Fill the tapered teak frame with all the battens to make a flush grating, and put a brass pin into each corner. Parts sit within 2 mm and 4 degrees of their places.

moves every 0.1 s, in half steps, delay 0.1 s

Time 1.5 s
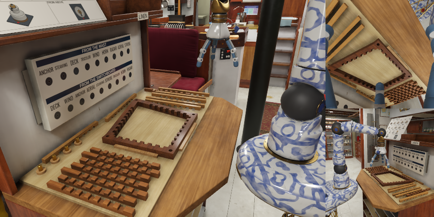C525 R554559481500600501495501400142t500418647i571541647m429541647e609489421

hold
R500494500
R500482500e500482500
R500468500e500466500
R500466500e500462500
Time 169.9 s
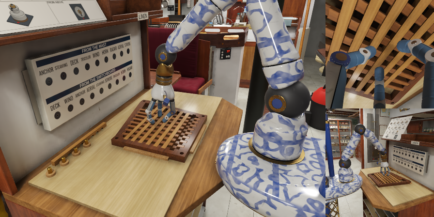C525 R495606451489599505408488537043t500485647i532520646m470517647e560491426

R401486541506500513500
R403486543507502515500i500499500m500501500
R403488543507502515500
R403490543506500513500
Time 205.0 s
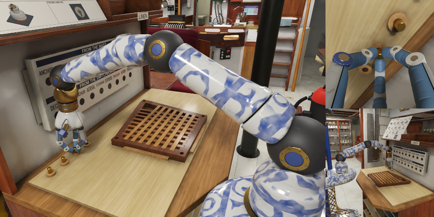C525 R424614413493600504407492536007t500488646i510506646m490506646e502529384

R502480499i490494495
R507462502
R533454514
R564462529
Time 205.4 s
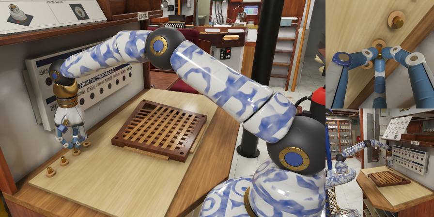C525 R425609413493600504407492536007t500488646i510506646m490506646e503527384

R590472541499500498500
R600484546
R604490548
R605492547
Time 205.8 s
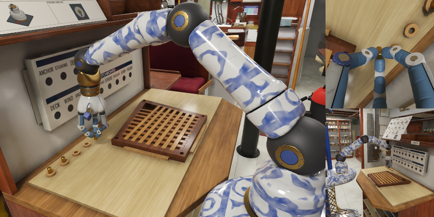C525 R443604422493600503407493537007t500488646i510506646m490506646e515515387

R605494547
R604494548
R604496548499502496500
R605496550e560478512
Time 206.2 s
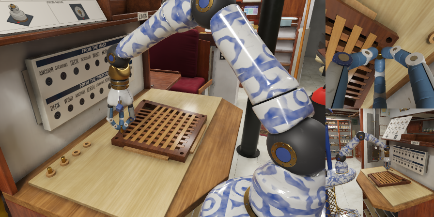C525 R465603432493600503407493537007t500488646i510506646m490506646e529505389

R605496550
R604496548
R604498548
R604498548499500498500
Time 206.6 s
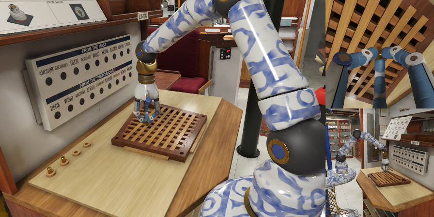C525 R487602442495600503408494538007t500488646i510506646m490506646e542501391

R604500548
R604500548
R604500548500500497500
R605500550
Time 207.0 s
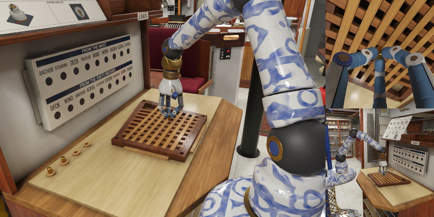C525 R509602452495600502407495538007t500488646i510506646m490506646e552499392

R604502548
R604504548
R601506548499502498500
R594508543
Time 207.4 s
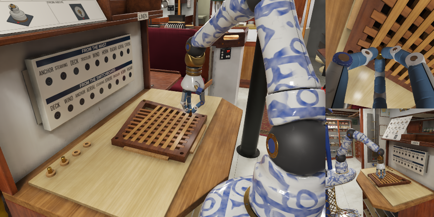C525 R531603461496600502407495538007t500488646i510506646m490506646e561500395

R567516532
R538520517
R514514507
hold
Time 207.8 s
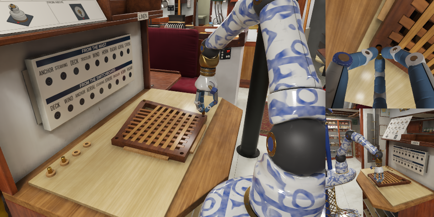C525 R543607467496600501408496538007t500488646i510506646m490506646e567503398

R500500500502500499500
Rm509493494
hold
R497502500
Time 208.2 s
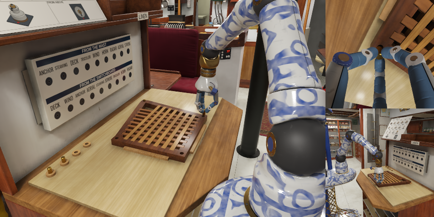C525 R543607467497600502408496538007t500488646i510506646m490506646e567503399

R496504498
hold
R499502498
R500504500
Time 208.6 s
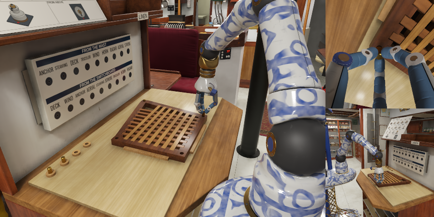C525 R543607467497600502408497538007t500488646i510506646m490506646e566503399

R500508500e507504505
R500510500
R500512500
R500512500
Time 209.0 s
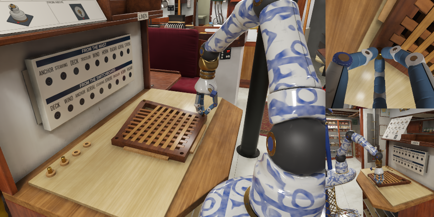C525 R543609467497600502408496538007t500488646i510506646m490506646e567504400

R500510500
R500506500
hold
hold
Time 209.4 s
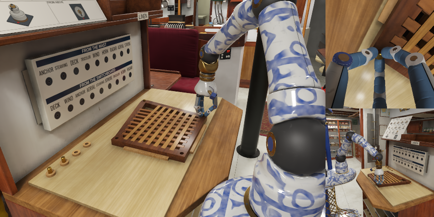C525 R543611467497600502408497538007t500488646i510506646m490506646e567504400

Ri492494495m508494495
Rt500504498i496497498m504497498
Rt500499500i500501500m499500500
Ri501501500
Rt500498500i502501500m499501500
Rt500498500m498501500
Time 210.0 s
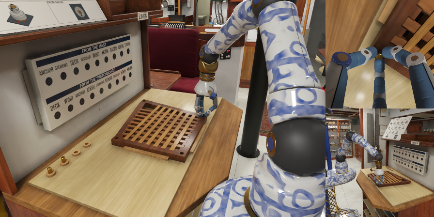C525 R543611467497600502408496538010t500487647i511507647m488506647e567504400

Rt500496500i503502500m497502500
Rt500493500i506504500m494504500
hold
hold
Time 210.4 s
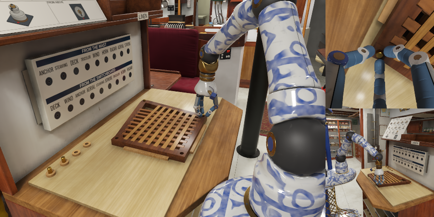C525 R543611467497600502408497538020t500481647i515509646m485509646e567504400

Rm498501500
Ri501500500
Ri501500500
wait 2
R493490495
R480480488
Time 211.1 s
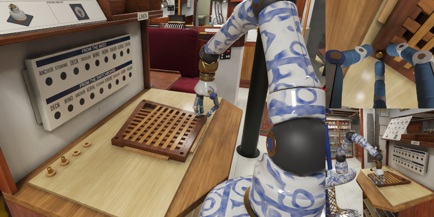C525 R543611467497600502408497538026t500479646i518510646m482510647e567504400

R451478473
R425484458
R408488450
R404490445
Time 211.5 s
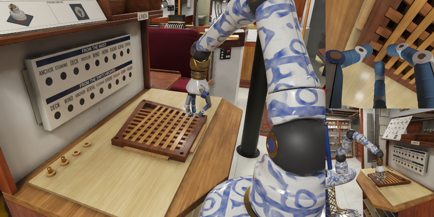C525 R531607461497600502408496538026t500479646i518511646m482510647e563501397

R402492447
R402494447
R402494447
R404494445
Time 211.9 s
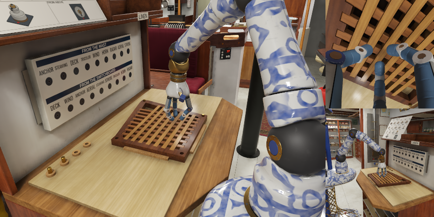C525 R511606450497600502408496538026t500479646i518511646m482510647e554499393

R401496445
R401496445
R402498447500498500500
R402496447
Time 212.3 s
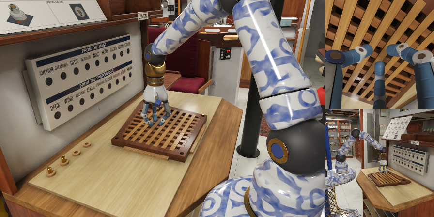C525 R490605439497600502408497538026t500479646i518511646m482510647e544499390

R402496447e455516496
R402498447
R403498448
R402498447
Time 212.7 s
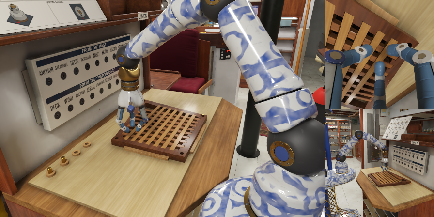C525 R470604428497600502407497538026t500479646i518511646m482510647e534502388

R402498447
R403500448
R403500448
R402502447
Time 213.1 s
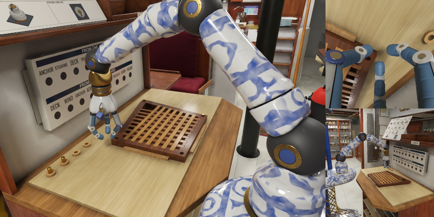C525 R449604417498600502407497538026t500479646i518511646m482510647e521508386

R402502447
R403504448
R405506450
R413510453
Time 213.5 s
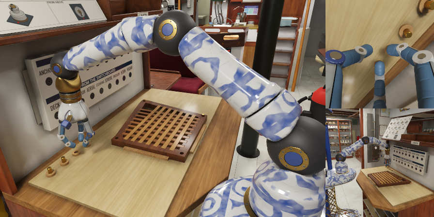C525 R429605406498600502407497537026t500479646i518511646m482510647e507518382

R439518468
R469522485
R489516496
hold
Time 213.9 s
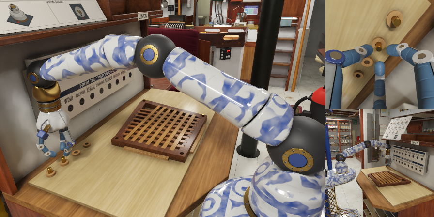C525 R418609400497600503407497537026t500479646i518511646m482510647e497530377

hold
hold
hold
hold
R503508500
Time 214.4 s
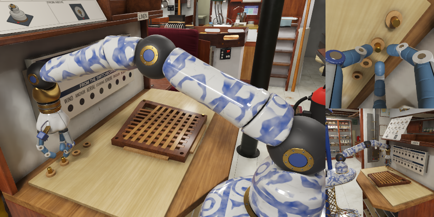C525 R418609400497600503407496537026t500479646i518511646m482510647e497530377

R504516502
R504520502
R501520502
R500516500
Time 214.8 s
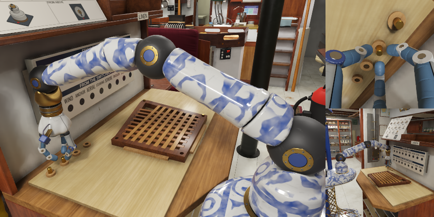C525 R418612400497600503407496537026t500479646i518511646m482510647e497530378

R500510500
R500506500
hold
hold
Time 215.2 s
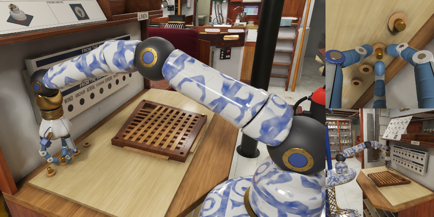C525 R418614400497600503407496537026t500479646i518511646m482510647e497531378

hold
Rt500505500i496498500m504498500
hold
Rt500505500i496498500m504498500
Rt500505500i496498500m504497500
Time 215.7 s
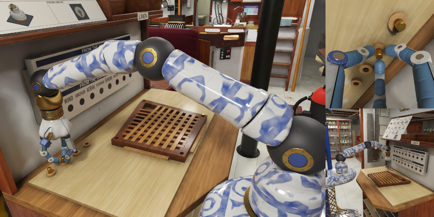C525 R418614400497600503407496537019t500483647i516509647m485509647e497531378

Rt500505500i496498500m504497500
Rt500505500i496497500m504497500
Rt500505500i496497500m505498500
Rt500501500i495497500m501500500
